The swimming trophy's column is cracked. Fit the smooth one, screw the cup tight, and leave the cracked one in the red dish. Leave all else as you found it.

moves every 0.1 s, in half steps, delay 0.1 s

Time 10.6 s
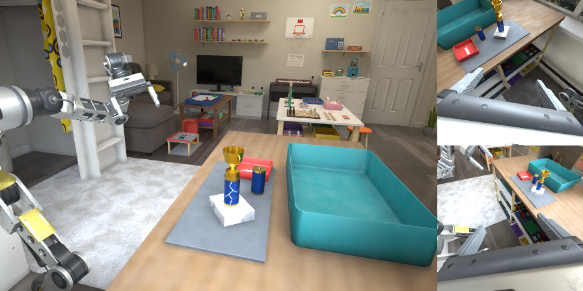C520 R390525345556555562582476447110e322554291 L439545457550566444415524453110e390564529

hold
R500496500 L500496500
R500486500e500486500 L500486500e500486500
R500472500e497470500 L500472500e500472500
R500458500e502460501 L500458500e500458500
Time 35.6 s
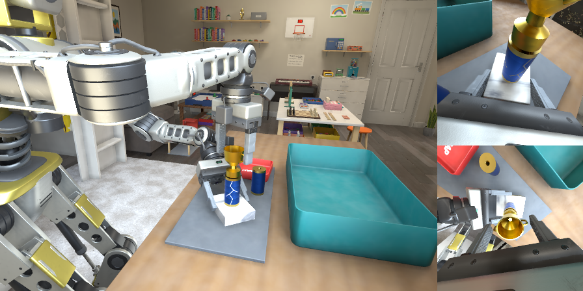C520 R511557392500600500558500419079e468510334 L511590393532556424408500461080e437564480

R500500500500610500500
R500500500500610500500
R500500500500608500500
R499500502500600500461
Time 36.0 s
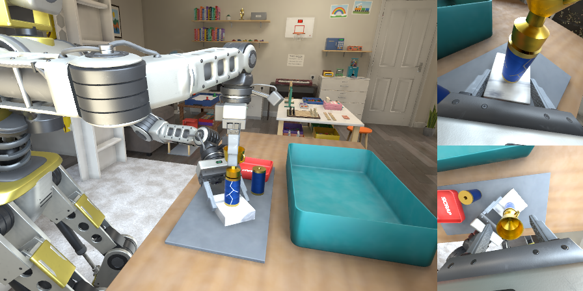C520 R511557392500600500478500402079e468511335 L511590393532556424408500461080e437564480

R499500502500564500500
R500500500500524500500
hold
hold
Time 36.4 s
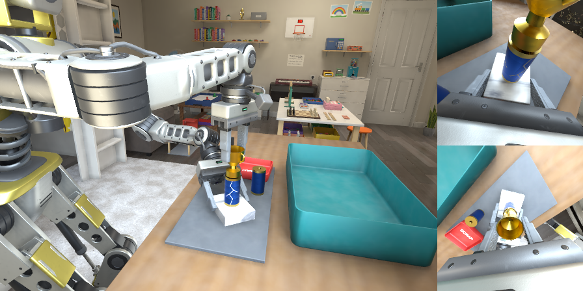C520 R511557392500600500435500424048e468511335 L511590393532556424408500461080e437564480

R500500500500500500500
R500500500500500500490
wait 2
R500500500500464500500
R500498500500428500500
R500498500500406500500
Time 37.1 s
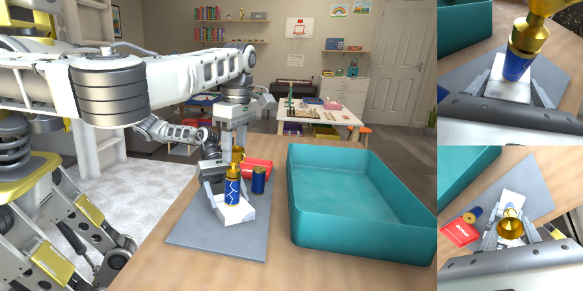C520 R511557392500600500450500414048e468511335 L511590393532556424408500461080e437564480

R500498500500396500500
R500498500500390500500
R500498500500390500500
R500498500500390500500
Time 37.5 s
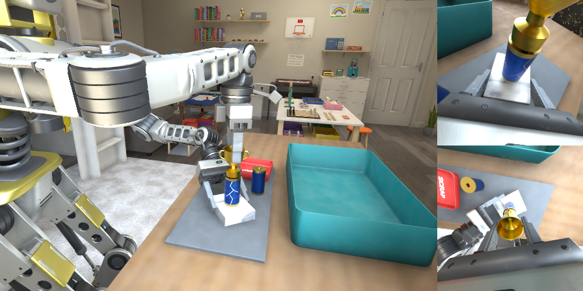C520 R511557392500600500525500403048e468511335 L511590393532556424408499461080e437564480

R500498500500390500500
R500498500500390500500
R500498500500388500500
R499498502500388500500
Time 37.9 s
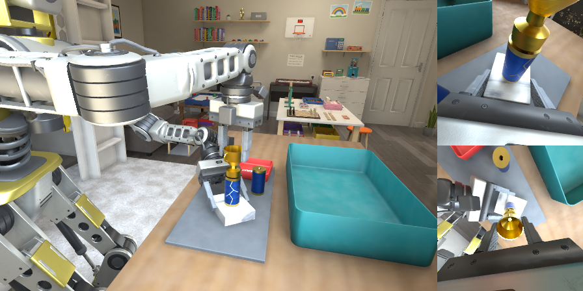C520 R511557392500600500589500454048e468511334 L511590393532556424408500461080e437564480

R499498502500390500500
R499498502500390500500
R499500502502390501500
R499500502500390503500
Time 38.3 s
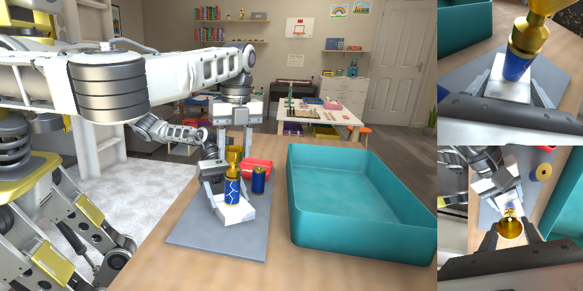C520 R511557392501600500594499535048e468510334 L511590393532556424408500461080e437564480

R500500500499396502500
R497498500500434500500
R497498500500482500532
R499500502499532502500
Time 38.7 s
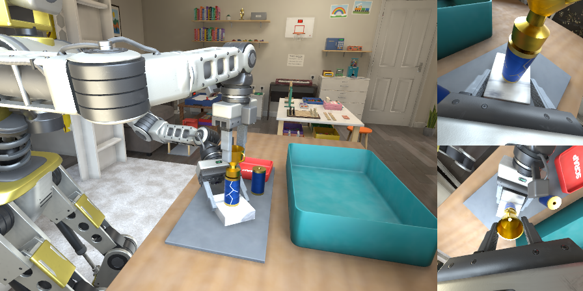C520 R511557392501600500558499581048e468510334 L511590393532556424408500461080e437564480

R500500500499570502500
R501500498500594500500
R500500497500606500500
R500500500500610500500
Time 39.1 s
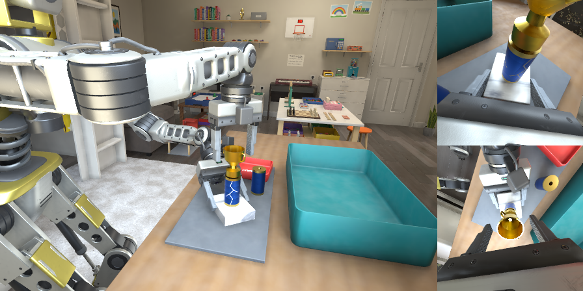C520 R511556392500600500592500539080e468510335 L511590393532556424408500461080e437564480

R500500500500610500500
R500500500500610500500
R500502500500610500500
R500500500500610500500e498496496
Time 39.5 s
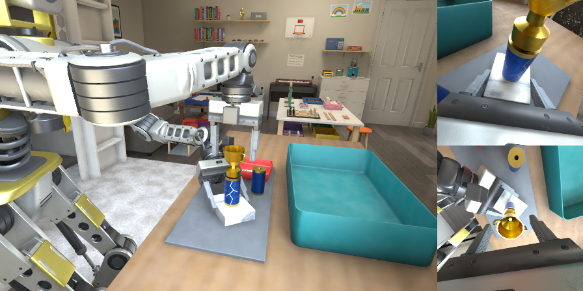C520 R511556392500600500591500458080e468511335 L511590393532556424408500461080e437564480

R500500500500610500500
R500500500500610500500
R500500500500610500500
R500500500500610500500
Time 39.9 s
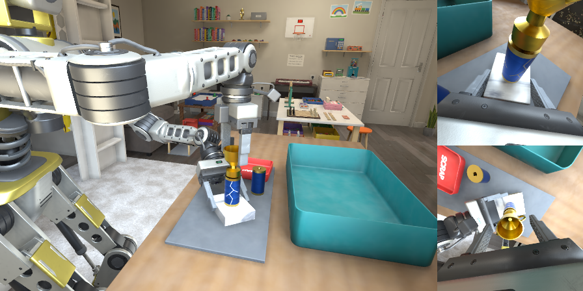C520 R511557392500600500530500405080e468510334 L511590393532556424408500461080e437564480

R500500500500610500500
R500500500500610500500
R500500500500602500460
R500500500500564500500
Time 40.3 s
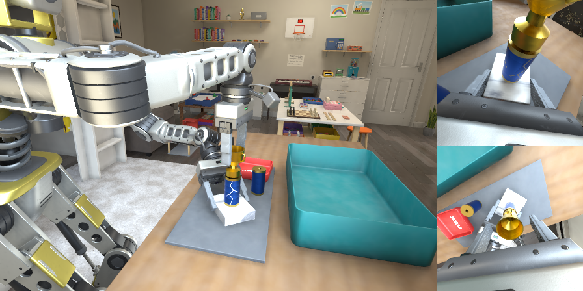C520 R511557392500600500450500413080e468511334 L511590393532556424408500461080e437564480

R500500500500518500500
R500500500500470500500
R500500500500432500500
R500500500500406500500
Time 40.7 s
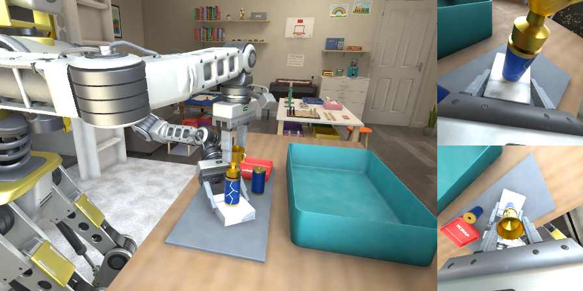C520 R511557392500600500449500414048e468511334 L511590393532556424408500461080e437564480

R500500500500394500500
R500500500500390500500
R500500500500390500500
R498500499500390500500
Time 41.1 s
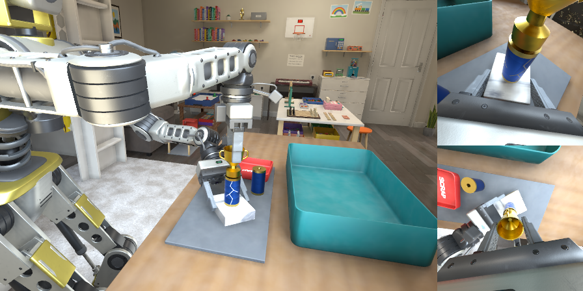C520 R511557392500600500525500403048e468511334 L511590393532556424408500461080e437564480

R498498499500390500500
R500500500500390500500
R500500500500390500500
R500500500500388500500
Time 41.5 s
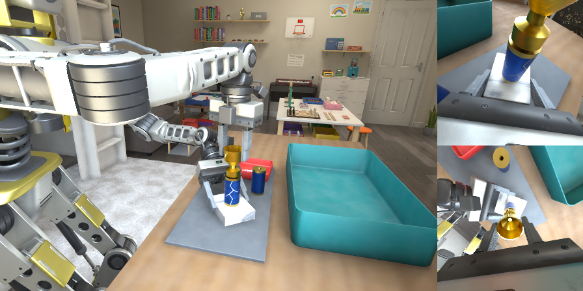C520 R511557392500600500589500453048e468510334 L511590393532556424408500461080e437564480

R500498500500388500500
R500498500500390500500
R500498500500390500500
R500498500500390500500
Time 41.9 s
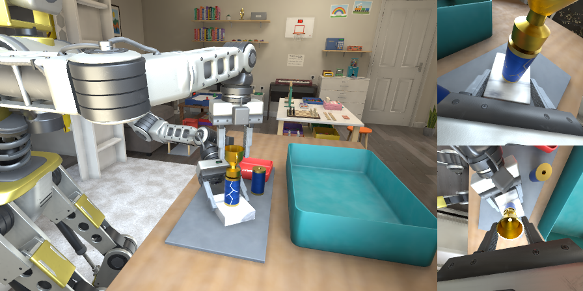C520 R511557392500600500594500535048e468510334 L511590393532556424408500461080e437564480

R500498500500396500500
R500498500500436500500
R499500502500478500500
hold
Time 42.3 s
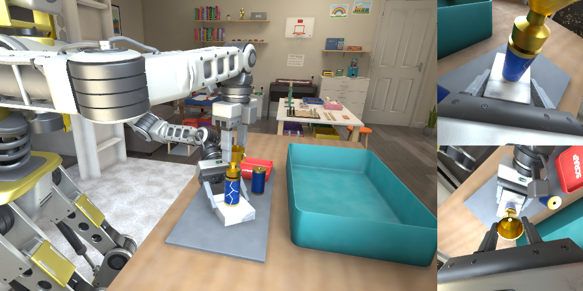C520 R511556392500600500558500581048e468510334 L511590393532556424408500461080e437564480

hold
R500500500502498501531
R500500500502504501500
R500500500500536500500
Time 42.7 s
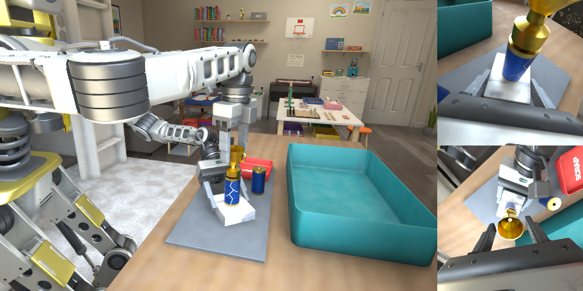C520 R511556392500600500558500582077e468510334 L511590393532556424408500461080e437564480

R500500500500570500500
R500500500500594500500
R498500499500606500500
R498500499500610500500
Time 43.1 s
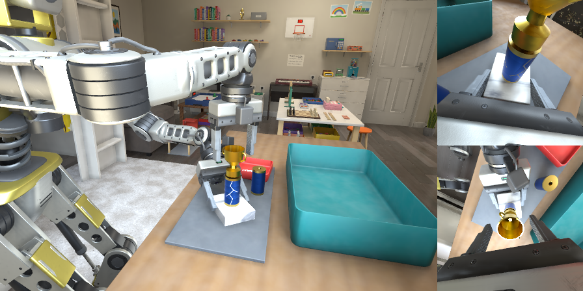C520 R511556392500600500592500539079e468510334 L511590393532556424408499461080e437564480

R500500500500610500500
R500500500499610502500
R500500500500610500500
R500500500500610500500
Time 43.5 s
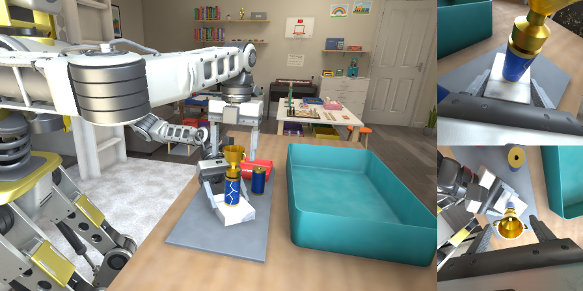C520 R511556392500600500591500458079e468511335 L511590393532556424408499461080e437564480

R500500500500610500500e502492501
R500500500500610500500
R500500500500610500500
R500500500500610500500
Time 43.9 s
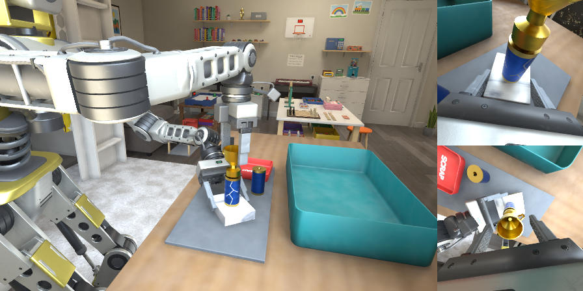C520 R511556392500600500530500405079e468510334 L511590393532556424408500461080e437564480

R500500500500610500500
R500500500500610500500
R500500500500602500461
R500500500500564500500
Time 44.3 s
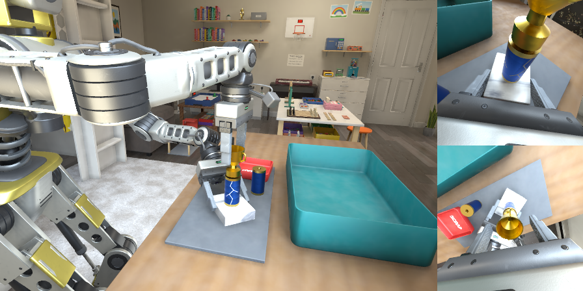C520 R511556392500600500450500413079e468510334 L511590393532556424408500461080e437564480

R500500500500518500500
R500500500500470500500
R500500500500432500500
R500500500500406500500
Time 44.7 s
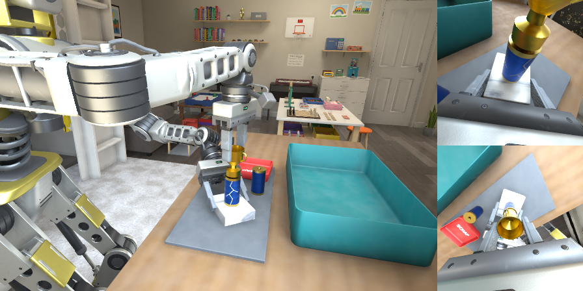C520 R511556392500600500449500414048e468511334 L511590393532556424408500461080e437564480

R500500500500394500500
R500500500500390500500
R500500500500390500500
R500500500500390500500
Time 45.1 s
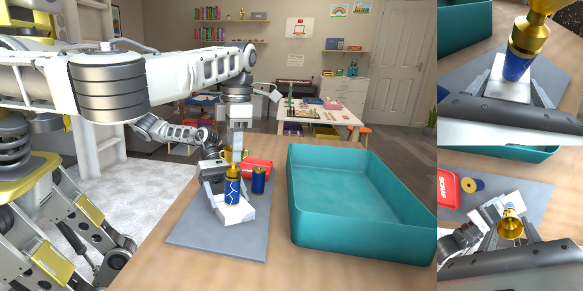C520 R511556392500600500525500403048e468510334 L511590393532556424408500461080e437564480

R500500500500390500500
R500500500500390500500
R500500500500388500500
R500500500500388500500
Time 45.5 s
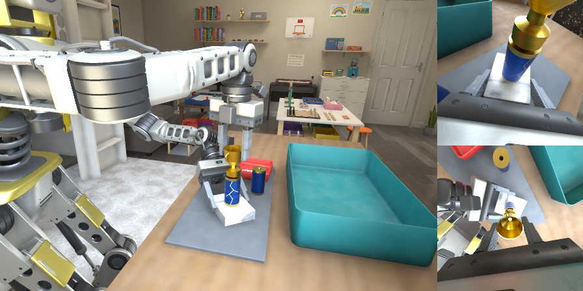C520 R511556392500600500589500454048e468510335 L511590393532556424408500461080e437564480

R499500502500390500500
R499500502500390500500
R499500502500390500500
R499500502502390501500
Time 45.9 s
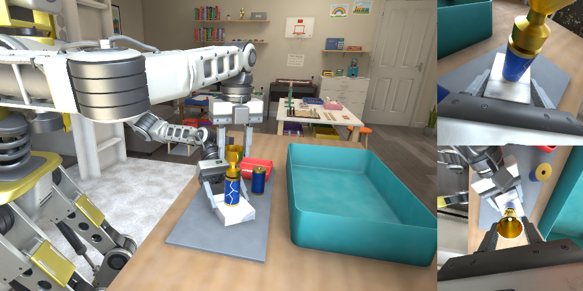C520 R511556392500600500594500535048e468510334 L511590393532556424408500461080e437564480

R499500502502396501500
R500500500500434500500
R499500502500482500531
R499500502500532500500
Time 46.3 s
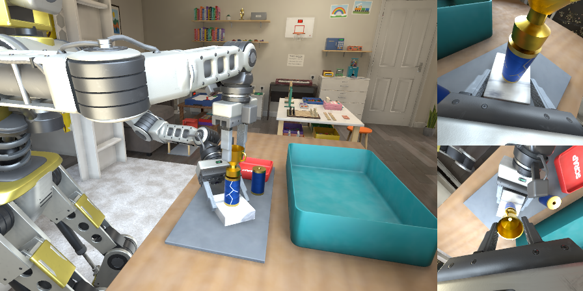C520 R511556392500600500558500581048e468509334 L511590393532556424408500461080e437564480

R500500500500570500500
R501500498500594500500
R500500500500606500500
R500500500500610500500
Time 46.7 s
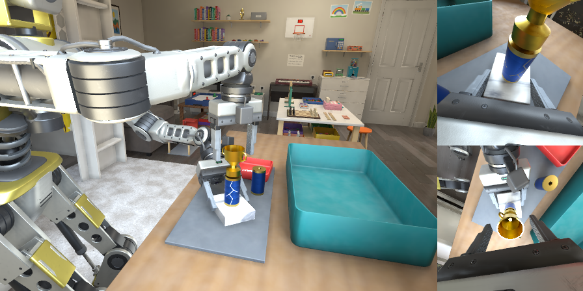C520 R511556392500600500592500539079e468510334 L511590393532556424408499461080e437564480

R500500500500610500500
R500500500500610500500
R500500500500610500500
R500500500500610500500
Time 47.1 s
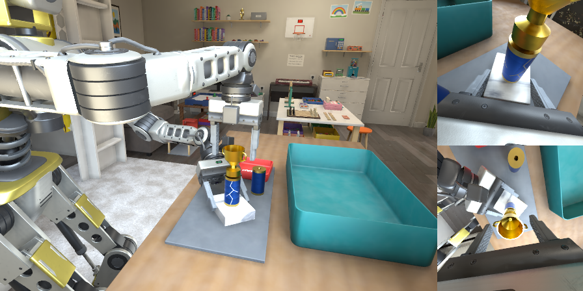C520 R511556392500600500591500458079e468510335 L511590393532556424408500461080e437564480

R500500500500610500500
R500500500500610500500
R500500500500610500500
R500500500500610500500
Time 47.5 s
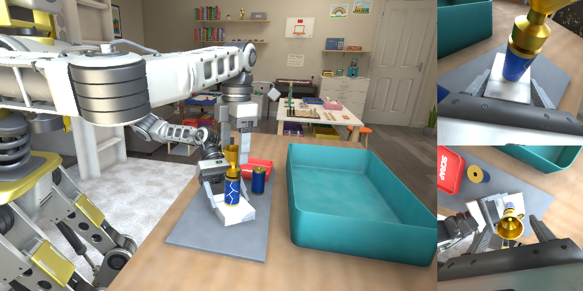C520 R511556392500600500530500405079e468511335 L511590393532556424408500461080e437564480

R500500500500610500500
R500500500500610500500e498494496
R500500500500602500460
R500500500500564500460
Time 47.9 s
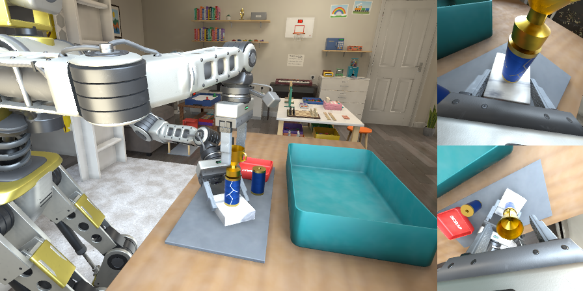C520 R511556392500600500450500413079e468511335 L511590393532556424408500461080e437564480

R498500499500524500460
R498500499500504500490
R500500500500500500490
R500500500500500500490
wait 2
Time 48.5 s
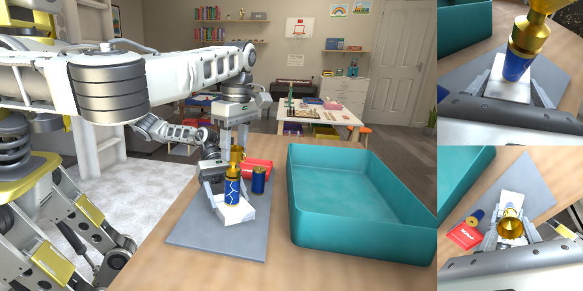C520 R511556392500600500434500425048e468510334 L511590393532556424408500461080e437564480

hold
R500500500500464500500
R500500500500426500500
R500500500500406500500
R500500500500396500500
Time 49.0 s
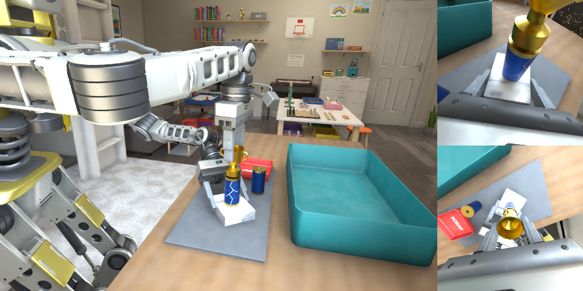C520 R511556392500600500465500406048e468510334 L511590393532556424408500461080e437564480

R500500500500390500500
R500500500500390500500
R500500500500390500500
R500500500500390500500
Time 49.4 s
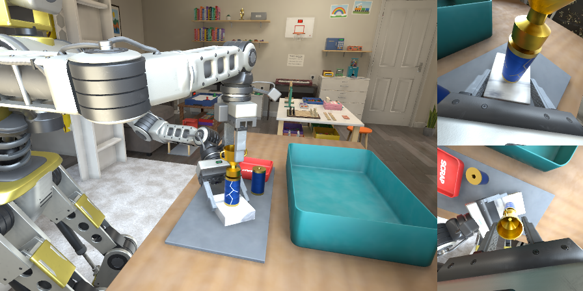C520 R511556392500600500545500411048e468510334 L511590393532556424408500461080e437564480

R500500500500390500500
R500500500500388500500
R500500500500388500500
R500500500500390500500
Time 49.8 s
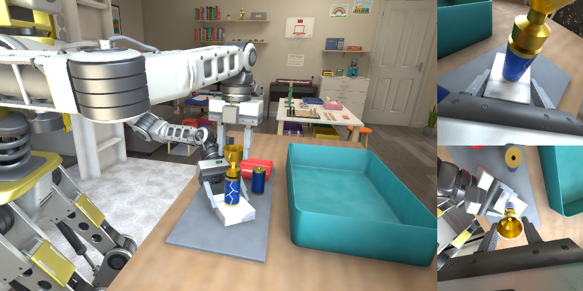C520 R511556392500600500596500473048e468510334 L511590393532556424408500461080e437564480

R500500500500390500500
R499500502500390500500
R499500502500390500500
R500500500500396500500
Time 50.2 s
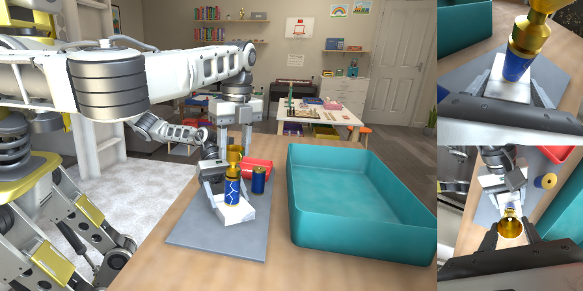C520 R511556392500600500585500553048e468509334 L511590393532556424408500461080e437564480

R500498500500436500500
R498494499499478502500
hold
hold
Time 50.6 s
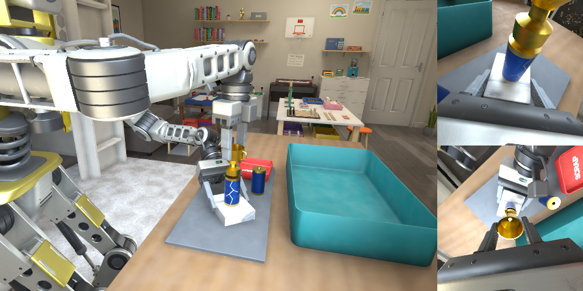C520 R511555392500600500558500582048e468509334 L511590393532556424408500461080e437564480

R500500500
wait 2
R500482500
R501464498
R510458490501500498500
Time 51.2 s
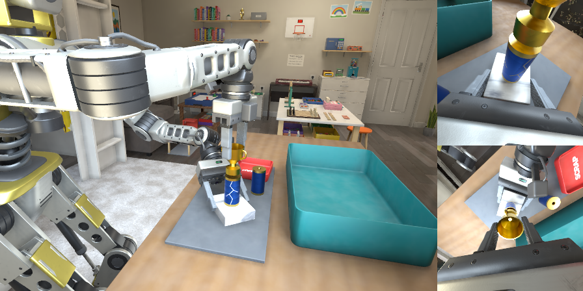C520 R511554392500600500558500581048e469508335 L511590393532556424408500461080e437564480

R523466480502500494500 L500500500501500498524
R542480467500500490500
R559494455498500486500
R570500444498500483500 L500494500503498502500
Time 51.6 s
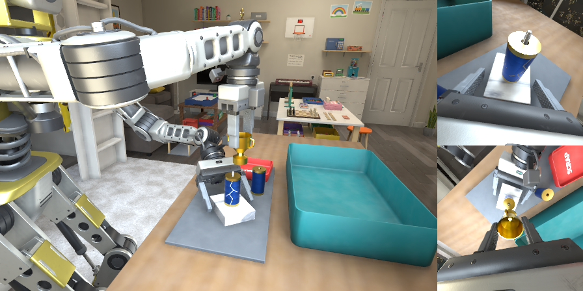C520 R516547388504600500558497582048e468505334 L511590393532556424408500461104e437564480

R577500439499500482500 L501488498509496505500
R579498435501500480500 L500480497515494507500
R579498435501500480500 L500476497520492511500
R579500435501500480500 L501474498523490513500
